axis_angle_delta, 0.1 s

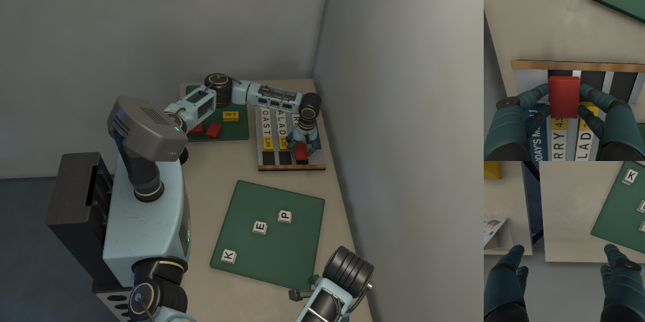R 427 -262 302, 0 0 -100, 0 100 0, 112, tips 19 -66 131, 19 66 131, -19 66 131, -19 -66 131. L 514 370 64, -1 0 -100, -100 4 1, 38, tips 19 27 130, 19 -27 131, -19 -28 131, -19 27 131. Base. Camera 225 -491 1162, 5 60 -80, 100 -8 0

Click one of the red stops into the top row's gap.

right position: 0.0 0.0 0.0; rotation: 0.81 -0.58 0.01 0.1; thumb: 0.0 0.0 0.0; index: 0.0 0.0 0.0; middle: 0.0 0.0 0.0; ring: 0.0 0.0 0.0
left position: 0.8 -0.5 -0.7; rotation: -0.02 -0.58 -0.81 1.6; gripper: 2.4; thumb: 0.0 -1.1 -0.2; index: 0.0 1.9 -0.5; middle: 0.0 1.9 -0.5; ring: 0.0 -1.8 -0.5
